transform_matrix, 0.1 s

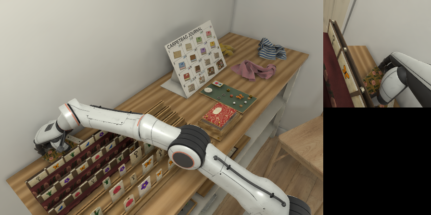R 871 282 830, 9 -6 -99, 85 53 4, 74, tips 22 2 177, 21 133 179, 9 62 100, -14 57 89, -30 56 81. Base. Camera 92 474 1634, 52 -56 -65, -75 -66 -3
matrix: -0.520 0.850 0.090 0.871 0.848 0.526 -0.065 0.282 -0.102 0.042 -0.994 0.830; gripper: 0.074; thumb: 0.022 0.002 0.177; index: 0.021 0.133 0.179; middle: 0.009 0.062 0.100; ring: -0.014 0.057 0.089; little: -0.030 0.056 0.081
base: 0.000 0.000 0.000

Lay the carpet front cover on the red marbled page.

matrix: -0.520 0.849 0.090 0.871 0.848 0.526 -0.065 0.281 -0.102 0.042 -0.994 0.833; gripper: 0.059; thumb: 0.022 0.021 0.177; index: 0.022 0.114 0.180; middle: 0.009 0.062 0.096; ring: -0.015 0.057 0.085; little: -0.029 0.057 0.078
